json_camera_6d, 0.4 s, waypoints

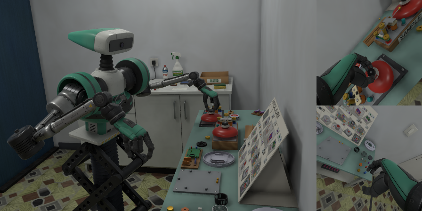R -66 167 1088, 7 96 28, 91 5 -40, 49, tips 15 14 124, 24 79 125, 6 79 125, -10 40 66, -21 39 60. L 310 22 1909, 7 96 28, -86 -8 50, 21, tips 15 -30 124, 24 -67 125, 6 -65 124, -10 -40 63, -21 -39 57. Base. Camera 648, -7 -96 -28
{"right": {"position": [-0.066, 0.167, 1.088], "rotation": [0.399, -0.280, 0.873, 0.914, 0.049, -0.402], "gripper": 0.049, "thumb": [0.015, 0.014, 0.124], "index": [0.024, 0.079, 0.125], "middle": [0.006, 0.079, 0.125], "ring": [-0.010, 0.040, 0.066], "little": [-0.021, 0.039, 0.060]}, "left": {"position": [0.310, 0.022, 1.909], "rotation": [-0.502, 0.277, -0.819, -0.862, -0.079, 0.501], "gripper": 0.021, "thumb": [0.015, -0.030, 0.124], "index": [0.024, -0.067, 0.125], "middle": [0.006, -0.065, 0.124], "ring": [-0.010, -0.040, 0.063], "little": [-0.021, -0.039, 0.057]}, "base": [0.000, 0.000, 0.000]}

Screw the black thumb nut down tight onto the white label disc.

{"right": {"position": [-0.066, 0.167, 1.088], "rotation": [0.399, -0.281, 0.873, 0.914, 0.050, -0.402], "gripper": 0.050, "thumb": [0.015, 0.014, 0.124], "index": [0.024, 0.079, 0.125], "middle": [0.006, 0.079, 0.125], "ring": [-0.010, 0.040, 0.066], "little": [-0.022, 0.039, 0.059]}, "left": {"position": [0.313, 0.022, 1.910], "rotation": [-0.893, 0.188, -0.408, -0.443, -0.223, 0.868], "gripper": 0.006, "thumb": [0.017, -0.049, 0.119], "index": [0.022, -0.056, 0.122], "middle": [0.006, -0.057, 0.122], "ring": [-0.010, -0.040, 0.059], "little": [-0.021, -0.039, 0.055]}, "base": [0.000, 0.000, 0.000]}
